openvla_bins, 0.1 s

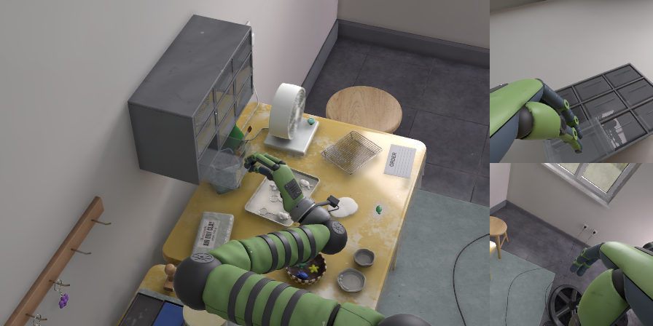R 701 -80 1424, 3 70 71, 48 -63 60, 118, tips 15 -28 141, 23 110 144, 6 110 144. L 18 11 1741, -70 -26 67, 22 80 55, 0, tips 14 -36 147, 22 -49 144, 7 -50 144. Camera 1563, -3 -70 -72

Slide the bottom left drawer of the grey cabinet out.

128 128 128 128 128 128 255 128 128 128 128 128 128 128 128 128 133 129 127 128 128 128 0 128 128 128 128 128 128 128 128 128
